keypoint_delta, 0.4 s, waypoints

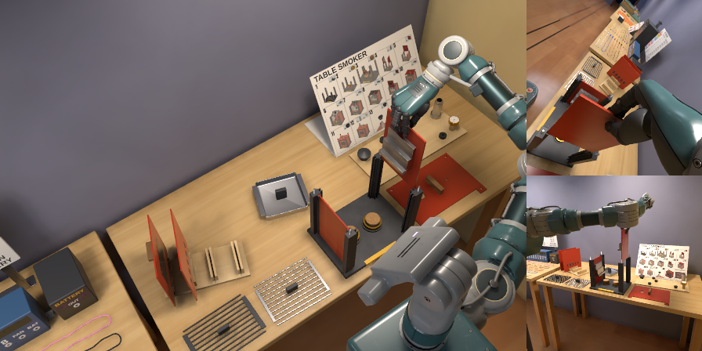R 269 1061 893, -13 99 -6, -86 -14 -49, 0, tips 16 38 124, 25 50 126, 6 51 125, -10 40 61, -20 38 54. Base. Camera 1477, -7 81 59, 100 9 0

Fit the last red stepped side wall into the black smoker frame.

R500508500t505537479i492478488m498481487r500500500l501500500 B500500500
